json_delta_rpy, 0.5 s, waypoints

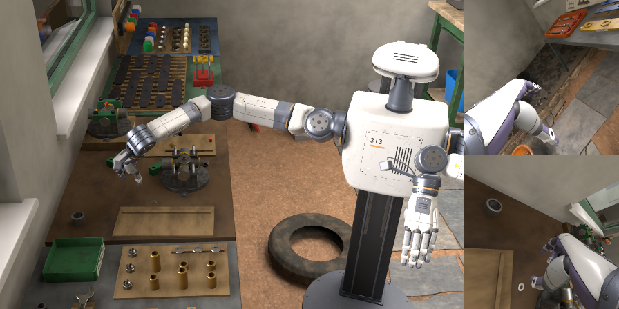R 295 -801 111, -22 11 -97, -25 -97 -5, 35, tips 15 12 124, 15 81 125, 7 43 74, -10 41 66, -21 39 59. L 476 73 220, 0 0 -100, -100 0 0, 96, tips 15 12 123, 21 -106 124, 4 -106 125, -13 -107 122, -28 -104 102. Base. Camera 1540 -38 1085, -81 -27 -52, -32 95 1

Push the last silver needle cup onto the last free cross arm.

{"right": {"position": {"x": 67.7, "y": -61.7, "z": -21.8}, "rotation": {"roll": -9.8, "pitch": -29.8, "yaw": -0.3}, "thumb": {"thumb_x": 0.1, "thumb_y": -0.3, "thumb_z": 0.0}, "index": {"index_x": 0.0, "index_y": 0.2, "index_z": 0.0}, "middle": {"middle_x": 0.0, "middle_y": 0.0, "middle_z": 0.1}, "ring": {"ring_x": 0.0, "ring_y": 0.0, "ring_z": 0.1}, "little": {"little_x": 0.2, "little_y": 0.0, "little_z": 0.1}}}
